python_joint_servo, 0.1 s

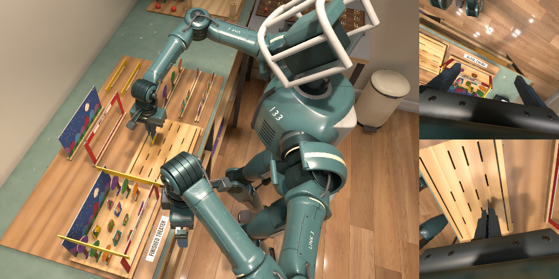R joints 99 21 -107 86 -80 77 -13, 495 -75 116, -1 0 -100, 97 -25 -1, 2. L joints 123 71 -92 114 -67 112 -133, 350 327 328, 0 0 -100, 0 100 0, 110. Torso joints 375. Base. Camera 314 617 1046, -2 -58 -81, -100 -1 4
right.servo_j([1.727, 0.374, -1.872, 1.503, -1.399, 1.348, -0.230])
right.gripper.move(0.002)
left.servo_j([2.153, 1.242, -1.602, 1.990, -1.168, 1.960, -2.315])
left.gripper.move(0.110)
torso.move(0.375)
base.move(0.000, 0.000, 0.000)

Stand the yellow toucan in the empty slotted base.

right.servo_j([1.687, 0.247, -1.858, 1.357, -1.400, 1.346, -0.243])
right.gripper.move(0.000)
left.servo_j([2.153, 1.241, -1.601, 1.990, -1.166, 1.960, -2.314])
